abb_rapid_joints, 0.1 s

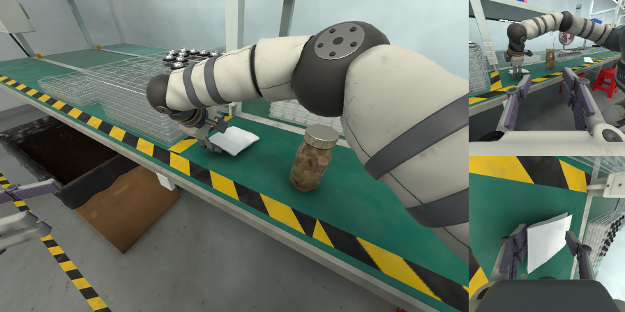R joints 137 -4 57 62 -94 -82 19, 606 -82 46, 45 -46 -77, 54 -55 64, 68. L joints 72 90 121 110 3 -62 74, 367 217 135, 14 -99 0, -99 -14 0, 56. Torso joints 336. Camera 166 -21 346, 73 -18 -65, -24 -97 0
T_ROB_R: MoveAbsJ [137.4,-4.4,56.9,61.6,-94.4,-82.3,19.2], vmax, fine, tool0;
T_ROB_R: g_MoveTo 68.4;
T_ROB_L: MoveAbsJ [72.1,90.3,120.9,110.5,2.6,-61.9,74.1], vmax, fine, tool0;
T_ROB_L: g_MoveTo 56.2;
Set_torso [336.0];

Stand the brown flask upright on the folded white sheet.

T_ROB_R: MoveAbsJ [138.8,-2.8,61.3,59.5,-88.3,-83.7,14.2], vmax, fine, tool0;
T_ROB_R: g_MoveTo 84.1;
